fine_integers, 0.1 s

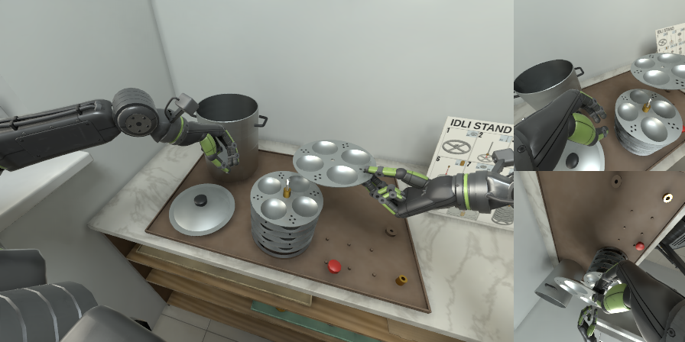R 494 -52 1129, 27 96 5, 0 6 -100, 0, tips 15 41 124, 22 51 124, 7 52 125, -10 43 55, -22 42 50. L 433 251 1098, -1 -49 -87, -100 1 0, 12, tips 15 -33 125, 24 -60 125, 6 -60 125, -10 -40 66, -22 -39 59. Base. Camera 99 34 1440, 67 29 -68, 40 -92 0
49355,-5182,112901,-15042,2155,-2047,0,1486,4078,12377,2160,5147,12442,718,5208,12482,-994,4298,5548,-2184,4206,5030,43265,25097,109808,19242,-19338,5041,1228,1521,-3295,12484,2371,-6035,12532,597,-6010,12546,-987,-4013,6584,-2172,-3945,5917,0,0,0

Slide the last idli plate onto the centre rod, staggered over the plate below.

48926,-4578,112900,-15016,2151,-2051,0,2218,7772,10176,1960,3547,11642,462,3709,11667,-1004,4318,5516,-2147,4208,5033,43263,25101,109813,19243,-19338,5040,1280,1537,-3300,12485,2372,-6047,12536,595,-6006,12543,-991,-4023,6532,-2146,-3900,5918,3,-14,2
